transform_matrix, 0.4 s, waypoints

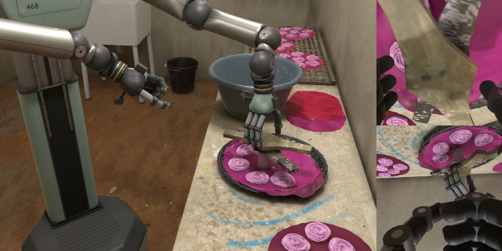R 523 171 275, 52 62 -59, -77 64 0, 0, tips 0 -1 145, 23 11 109, 0 12 109, -23 11 109. L 656 457 129, 17 1 -98, -9 100 -1, 96, tips 0 57 146, 23 -58 147, 0 -57 147, -23 -57 147. Camera 1435 -361 798, -72 48 -49, 56 82 -2
right matrix: -0.380 -0.767 0.517 0.523 -0.452 0.642 0.620 0.171 -0.807 0.001 -0.590 0.275; gripper: 0.000; thumb: 0.000 -0.001 0.145; index: 0.023 0.011 0.109; middle: 0.000 0.012 0.109; ring: -0.023 0.011 0.109
left matrix: -0.980 -0.092 0.174 0.656 -0.092 0.996 0.007 0.457 -0.174 -0.009 -0.985 0.129; gripper: 0.096; thumb: 0.000 0.057 0.146; index: 0.023 -0.058 0.147; middle: 0.000 -0.057 0.147; ring: -0.023 -0.057 0.147

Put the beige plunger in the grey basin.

right matrix: -0.380 -0.767 0.517 0.523 -0.452 0.642 0.620 0.171 -0.807 0.002 -0.590 0.275; thumb: 0.000 -0.001 0.146; index: 0.023 0.010 0.109; middle: 0.000 0.011 0.109
left matrix: -0.980 -0.092 0.176 0.657 -0.092 0.996 0.008 0.457 -0.176 -0.008 -0.984 0.115; gripper: 0.098; thumb: 0.000 0.059 0.145; index: 0.023 -0.058 0.146; middle: 0.000 -0.058 0.146; ring: -0.023 -0.058 0.146
